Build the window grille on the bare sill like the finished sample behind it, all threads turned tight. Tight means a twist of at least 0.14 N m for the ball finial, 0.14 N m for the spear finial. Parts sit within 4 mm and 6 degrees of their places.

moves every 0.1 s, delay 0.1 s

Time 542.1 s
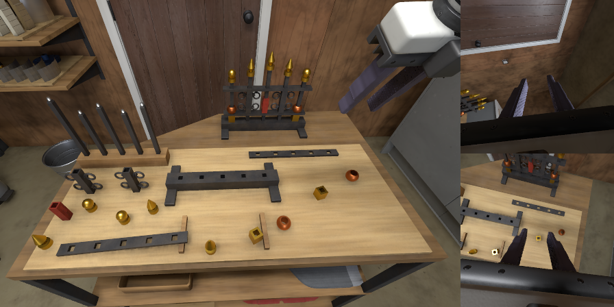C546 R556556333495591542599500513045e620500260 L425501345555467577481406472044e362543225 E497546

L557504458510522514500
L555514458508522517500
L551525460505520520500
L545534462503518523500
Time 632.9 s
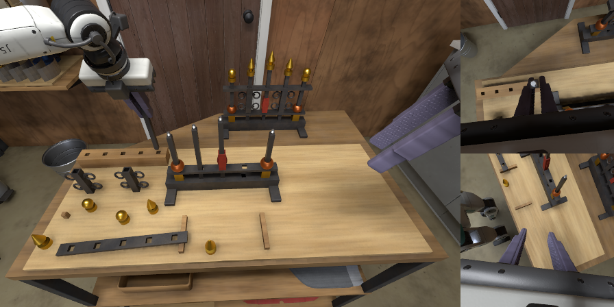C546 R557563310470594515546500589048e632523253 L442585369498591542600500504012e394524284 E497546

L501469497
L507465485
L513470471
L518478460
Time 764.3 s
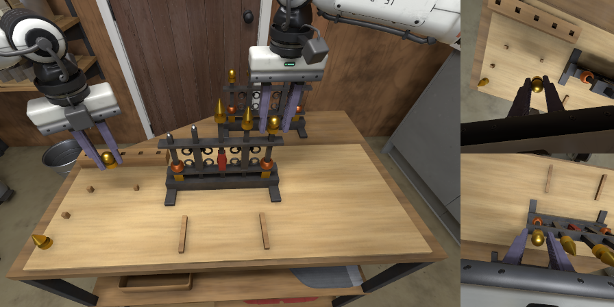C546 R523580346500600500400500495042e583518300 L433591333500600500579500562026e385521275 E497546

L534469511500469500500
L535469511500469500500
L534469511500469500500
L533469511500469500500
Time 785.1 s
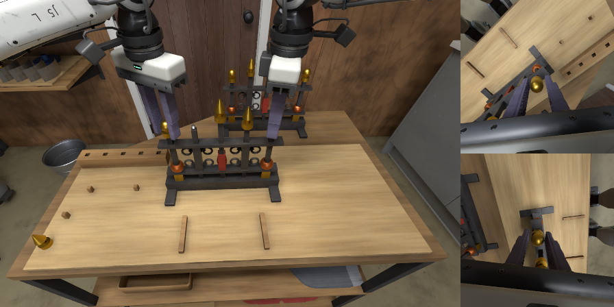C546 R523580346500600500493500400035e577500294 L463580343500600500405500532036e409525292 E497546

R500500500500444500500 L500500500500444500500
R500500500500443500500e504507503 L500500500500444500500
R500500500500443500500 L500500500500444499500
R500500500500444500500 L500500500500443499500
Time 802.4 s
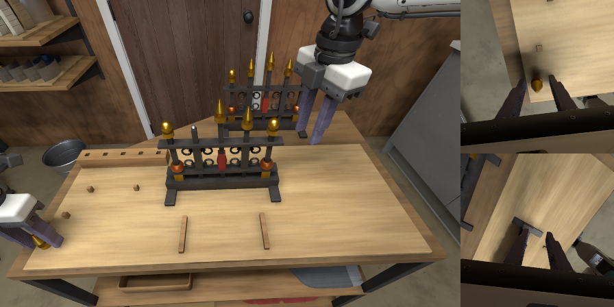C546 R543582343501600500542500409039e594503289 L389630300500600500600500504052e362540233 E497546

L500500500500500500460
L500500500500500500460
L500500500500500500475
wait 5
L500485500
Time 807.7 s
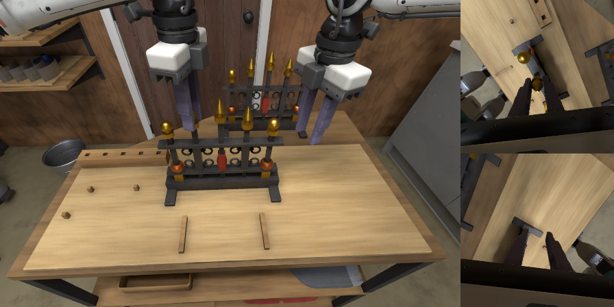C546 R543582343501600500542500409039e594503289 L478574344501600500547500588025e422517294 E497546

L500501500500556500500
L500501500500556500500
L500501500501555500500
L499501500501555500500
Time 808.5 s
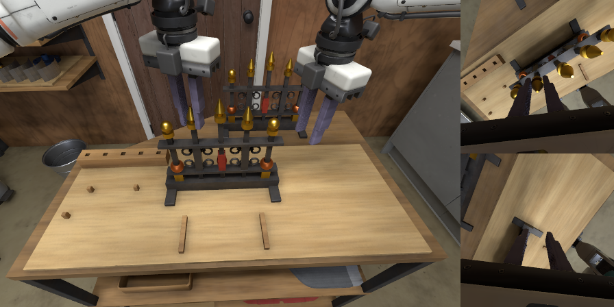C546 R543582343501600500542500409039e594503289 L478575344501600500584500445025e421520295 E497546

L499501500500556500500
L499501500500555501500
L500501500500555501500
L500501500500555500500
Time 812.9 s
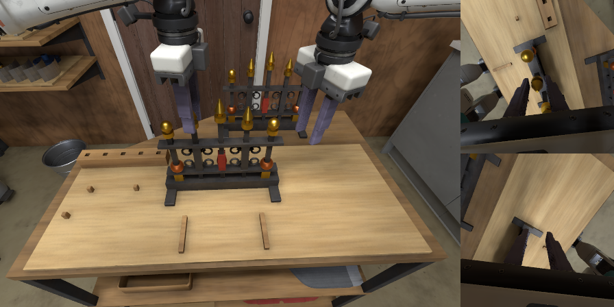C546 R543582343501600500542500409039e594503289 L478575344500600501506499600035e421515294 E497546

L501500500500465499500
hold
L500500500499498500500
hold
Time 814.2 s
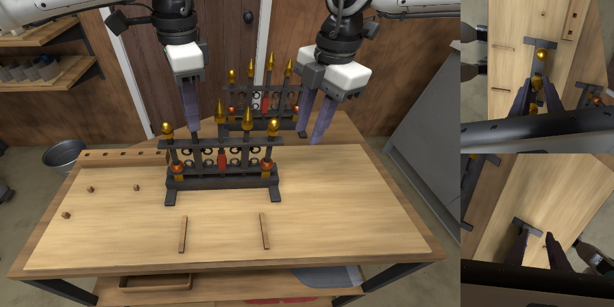C546 R543582343501600500542500409039e594503289 L478575344501600501468499595025e421514293 E497546

L500500500500558501500
L499500500500558500500
L499500500500559500500
L500500500501559501500
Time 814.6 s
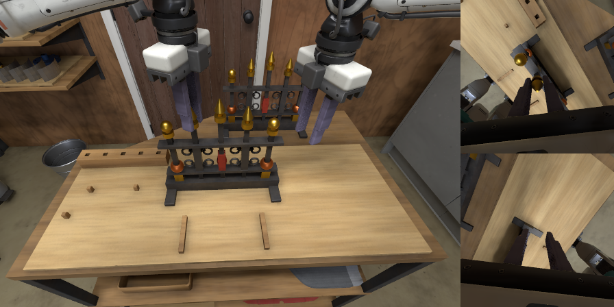C546 R543582343501600500542500409039e594503289 L478575344501600500551499586025e421516294 E497546

L500500500501558501500
L500500500501558501500
L500500500500559501500
L500500500500559501500
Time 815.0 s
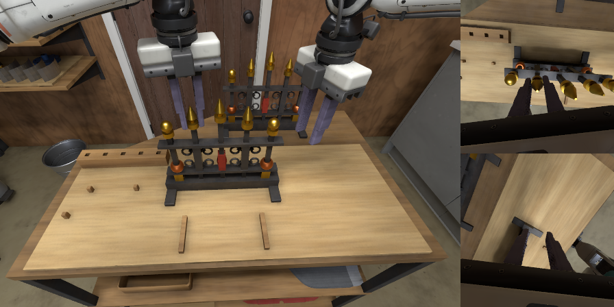C546 R543582343501600500542500409039e594503289 L478575344501600501599499516025e421519295 E497546

L500500500501559501500
L499500500501559501500
L499500500501558501500
L500500501501558501500
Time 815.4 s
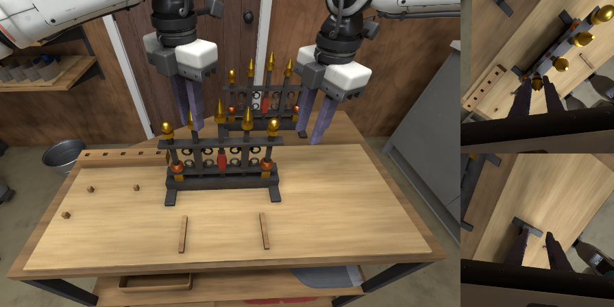C546 R543582343501600500542500409039e594503289 L478575343501600501575500434025e421521295 E497546

L500501501501559501500
L500501501501559501500
L500501500501559501500
L500501500501558500500
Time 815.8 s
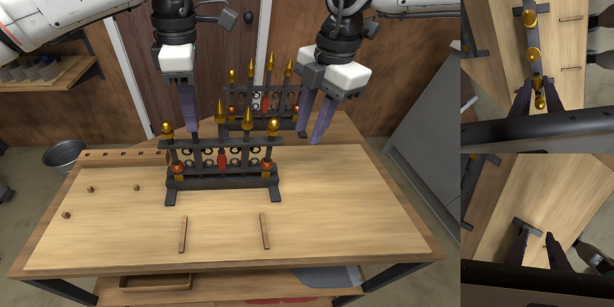C546 R543582343501600500542500409039e594503289 L478575344501600500497500400025e421522296 E497546

L500501500501558500500
L500501501501559500500
L500501501501559500500
L500501500501559500500
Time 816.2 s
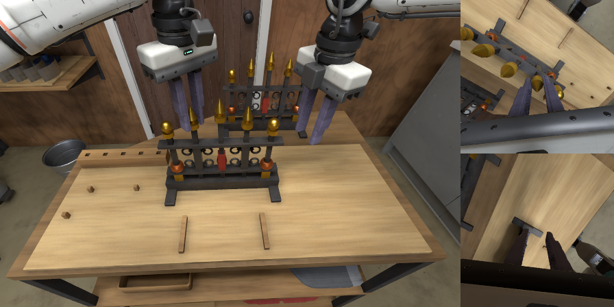C546 R543582343501600500542500409039e594503289 L478575344501600500421501439025e421524296 E497546

L500501500501559500500
L500501500501559500500
L500501500501558500500
L500501500501554500510
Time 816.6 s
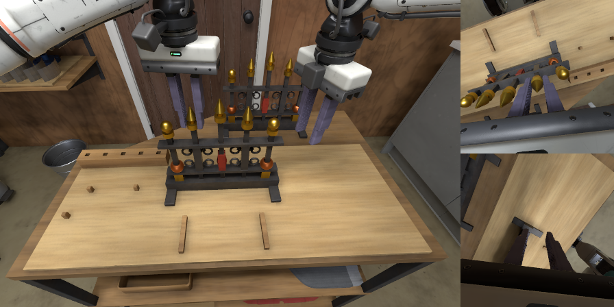C546 R543582343501600500542500409039e594503289 L478575344501600500402501522025e422525296 E497546

L500501500500534500500
L500501500500513500500
L500500500
L500499500500496500500
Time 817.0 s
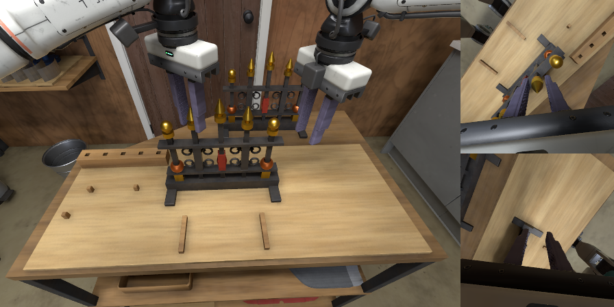C546 R543582343501600500542500409039e594503289 L478575343501600500420501560035e422525296 E497546

L500499500500476500500
L500500500500455500500e499495499
L500500500500446500500
L500499500500444499500
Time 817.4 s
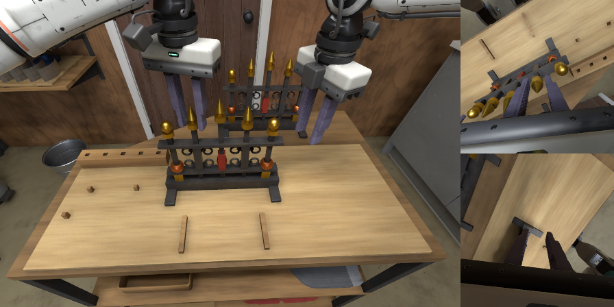C546 R543582343501600500542500409039e594503289 L478575343500600500402500519035e421524296 E497546

L500500501500444499500
L500500501499444499500
L500500500499444500500
L500499500499444500500
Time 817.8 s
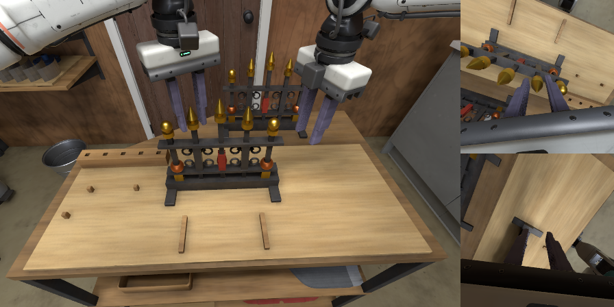C546 R543582343501600500542500409039e594503289 L478575344501600500420501440035e421523296 E497546

L500499500500444499500
L500500500500444499500
L500501500500444500500
L500500500499444500500
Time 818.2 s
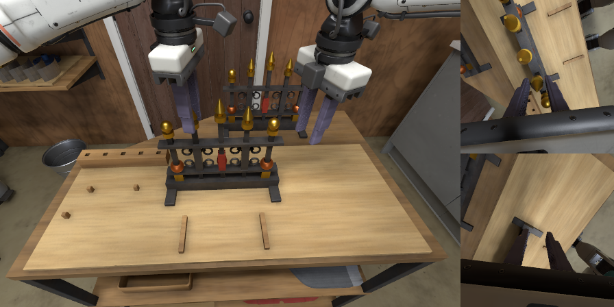C546 R543582343501600500542500409039e594503289 L478575344501600501502501400035e421522296 E497546

L501500500499444499500
L500500500500444499500
L499500500500444500500e499493498
L500499500500444500500
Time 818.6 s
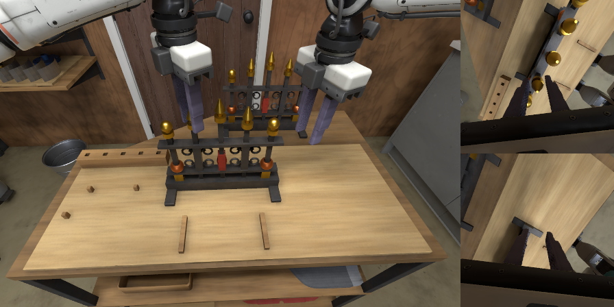C546 R543582343501600500542500409039e594503289 L478575344501600501576500435035e421520295 E497546

L501499500500444500500
L500500500499444499500
L500500500500444499500
L499500500500444500500
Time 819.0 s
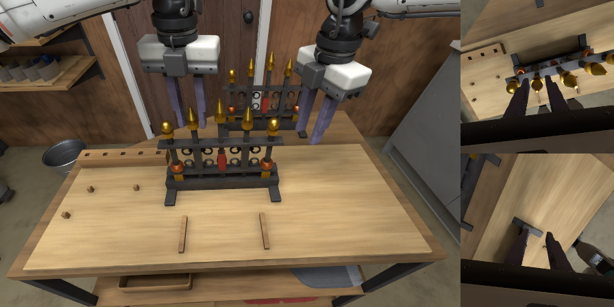C546 R543582343501600500542500409039e594503289 L478575344501600501600499503035e421519295 E497546

L500500500499444500500
L500500500499444499500
L500500500500444500500
L500500500500448500483
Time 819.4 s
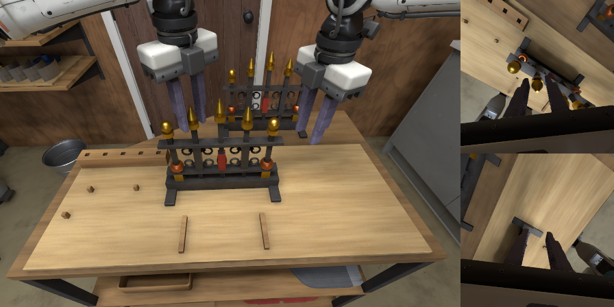C546 R543582343501600500542500409039e594503289 L478575344501600501564499576035e421517294 E497546

L501500500500467500500
L499500500
hold
hold
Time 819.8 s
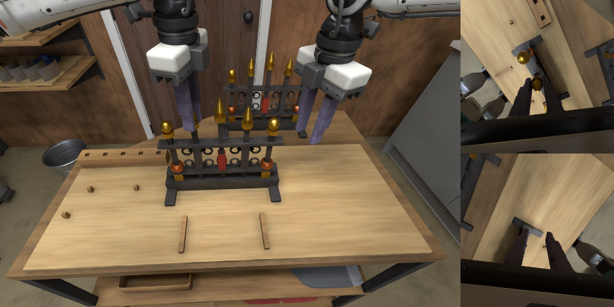C546 R543582343501600500542500409039e594503289 L478575344500600501530499595024e422516294 E497546

L500500500500500500500
L500500500500500500493
hold
L500500500500500500504
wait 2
L500500500500523500500
L500500500500547500500
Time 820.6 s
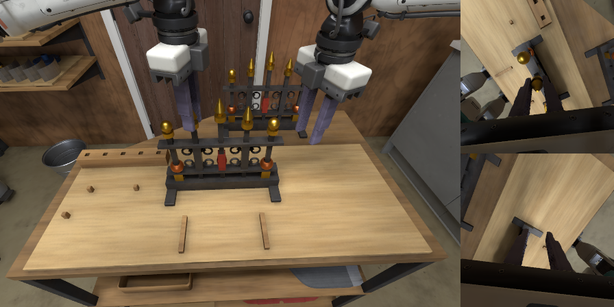C546 R543582343501600500542500409039e594503289 L478575344500600501542499591024e422516294 E497546

L500500500500556500500
L500500500500556500500
L500500500500556501500
L499500500500556501500
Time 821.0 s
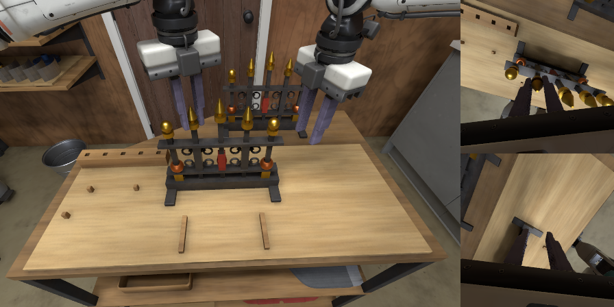C546 R543582343501600500542500409039e594503289 L478575344501600501592499539024e421518295 E497546

L499500500500556501500
L499500500500556501500
L500500500500556501500
L500500500500556501500
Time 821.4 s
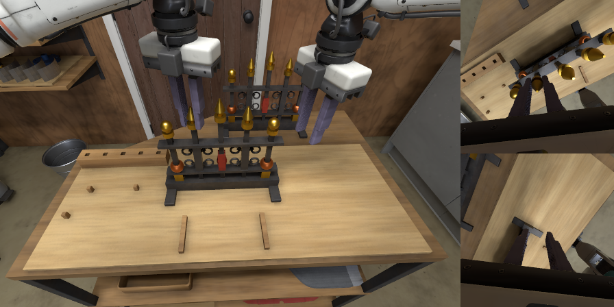C546 R543582343501600500542500409039e594503289 L478575344501600500591500458024e421520295 E497546

L499500500501556501500
L499500500501556501500
L499500500500556501500
L500500500500556501500
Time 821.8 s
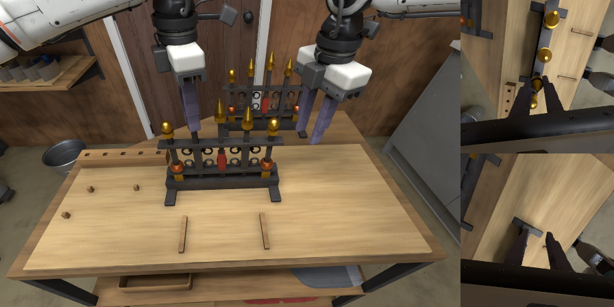C546 R543582343501600500542500409039e594503289 L478575344500600500529500404024e421522296 E497546

L500500500500557501500
L500500500500557501500
L499500500500556500500
L499500500500556500500
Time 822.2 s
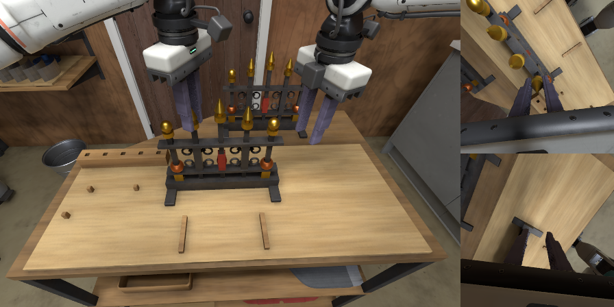C546 R543582343501600500542500409039e594503289 L478575344500600501448501415024e422523296 E497546

L500500500500556501500
L500500500501556501500
L500500500501556501500
L499500500500556501500
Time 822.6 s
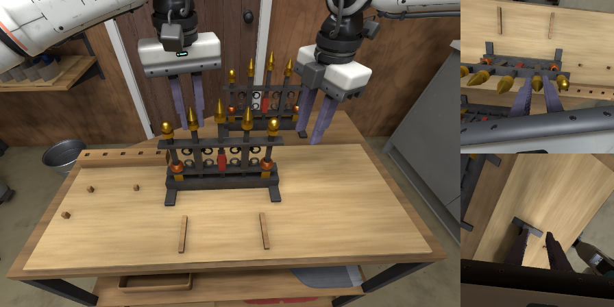C546 R543582343501600500542500409039e594503289 L478575344501600501402501482024e421524296 E497546

L499500500500556501500
L499500500500552501511
L499500500501533501500
L500500500501512501500
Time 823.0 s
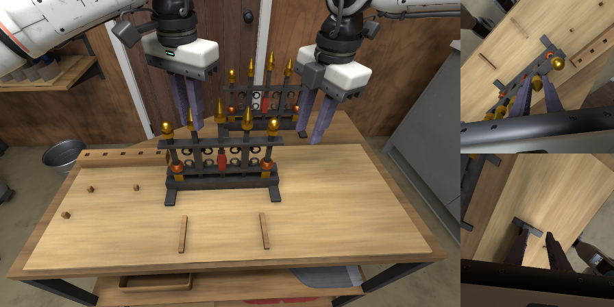C546 R543582343501600500542500409039e594503289 L478575343501600501419500558024e421525296 E497546

L500500501500502501500
hold
L500500500
L500500499501496500500
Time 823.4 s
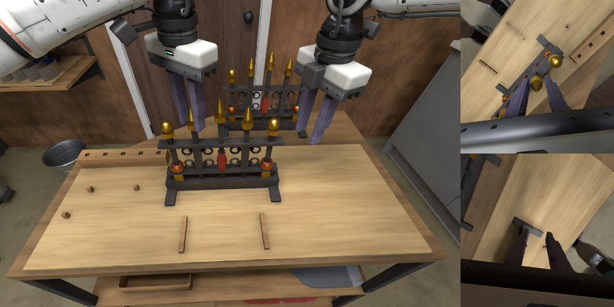C546 R543582343501600500542500409039e594503289 L478575344500600500420500560035e422525296 E497546

L500500500500476500500e498495498
L500500500500455500500
L500500500500446500500
L500500500500444499500
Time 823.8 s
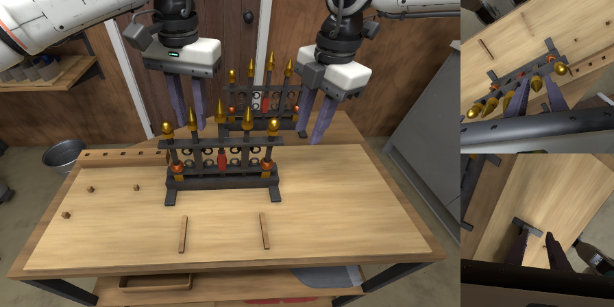C546 R543582343501600500542500409039e594503289 L478575344499600501400499509035e422523296 E497546

L500500500500444499500
L500500500500444499500
L500500500500444500500
L500500500500443500500
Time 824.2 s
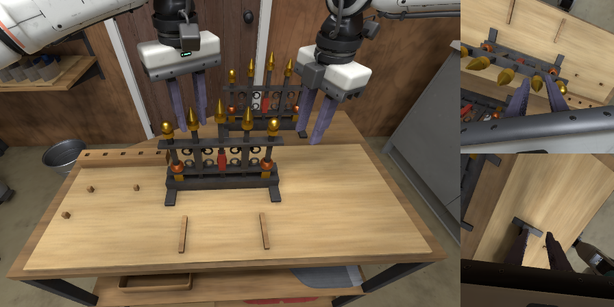C546 R543582343501600500542500409039e594503289 L478575344500600501420501440035e421523296 E497546

L500500500500443499500
L500500500500444499500
L500500500500444499500
L501500500500444500500
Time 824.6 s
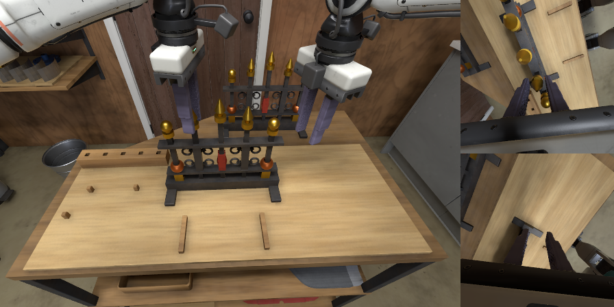C546 R543582343501600500542500409039e594503289 L478575344500600501492501400035e421522296 E497546

L500500500500444500500
L500500500500443499500
L500500500500443499500
L500499500500444500500
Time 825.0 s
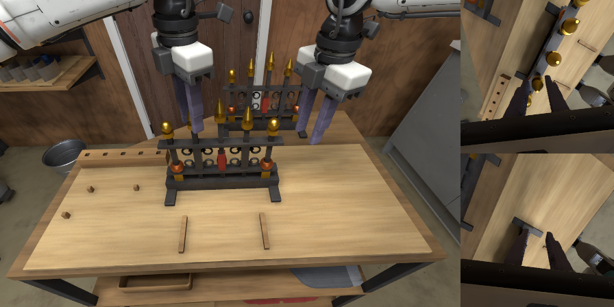C546 R543582343501600500542500409039e594503289 L478575344500600501570500428035e421521295 E497546

L500499500500444500500
L500500500500444500500
L500501500500444499500e498494498
L500500500500444499500
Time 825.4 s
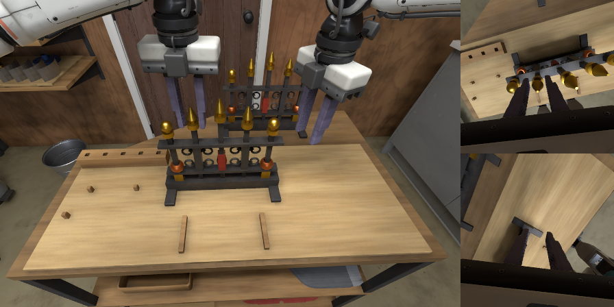C546 R543582343501600500542500409039e594503289 L478575344500600500600500504035e421520295 E497546

L500500500500443500500
L500500500500443500500
L500500500500444500500
L500500500500444499500
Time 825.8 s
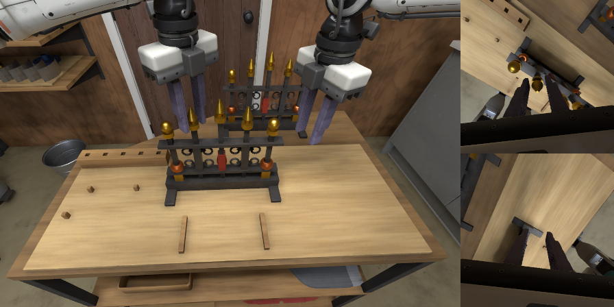C546 R543582343501600500542500409039e594503289 L478575344500600501554499584035e421517294 E497546

L500500500500444499500
L500500500500447500484
L500500500500467500500
L500500500500488500500
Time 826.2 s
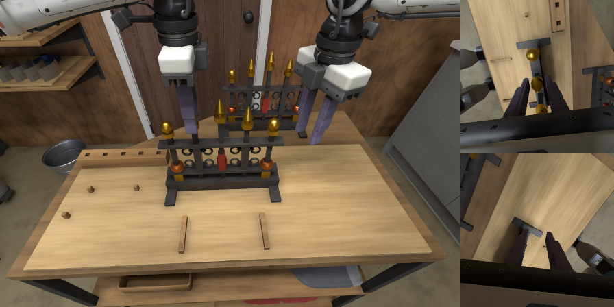C546 R543582343501600500542500409039e594503289 L478575344500600501490499599035e421516294 E497546

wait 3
L500500500500500500493
hold
L500500500500500500504
hold
L500500500500504500500
L500500500500524500500
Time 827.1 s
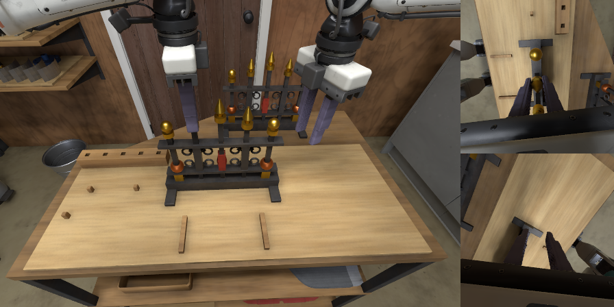C546 R543582343501600500542500409039e594503289 L478575344500600501485499599024e421515294 E497546

L500500500500545500500
L500500500500554501500
L500500500500556501500
L500500500500556501500
